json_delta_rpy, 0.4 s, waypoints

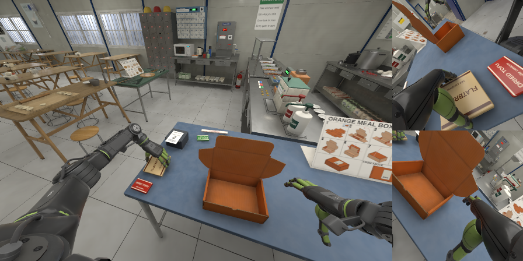R 377 -254 158, -1 0 -100, 94 34 0, 96, tips 15 -36 106, 21 130 107, 4 130 108, -13 131 104, -31 125 83. L 495 373 31, 0 -2 -100, 1 100 -2, 96, tips 16 16 122, 22 -110 123, 4 -110 124, -12 -109 120, -28 -100 104. Base. Camera 106 25 626, 76 23 -61, 29 -96 0

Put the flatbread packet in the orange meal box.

{"right": {"position": {"x": -0.1, "y": 0.0, "z": -0.1}, "rotation": {"roll": 0.0, "pitch": 0.1, "yaw": 0.0}, "thumb": {"thumb_x": -0.3, "thumb_y": -0.2, "thumb_z": 0.8}, "index": {"index_x": -0.1, "index_y": -0.5, "index_z": 0.3}, "middle": {"middle_x": 0.1, "middle_y": -0.2, "middle_z": 0.1}, "ring": {"ring_x": 0.1, "ring_y": 0.0, "ring_z": -0.1}, "little": {"little_x": 0.3, "little_y": 0.2, "little_z": 0.0}}, "left": {"position": {"x": -29.2, "y": -48.1, "z": 36.9}, "rotation": {"roll": 0.3, "pitch": 0.1, "yaw": 1.3}, "grip": 0.81, "thumb": {"thumb_x": -5.0, "thumb_y": -17.0, "thumb_z": 2.0}, "index": {"index_x": -1.0, "index_y": 19.0, "index_z": 5.0}, "middle": {"middle_x": 0.0, "middle_y": 8.1, "middle_z": 0.8}, "ring": {"ring_x": 0.5, "ring_y": 6.5, "ring_z": 1.7}, "little": {"little_x": -0.2, "little_y": -1.7, "little_z": -0.5}}, "base": {"forward": 0.1, "left": 0.1, "turn_left": 0.0}}
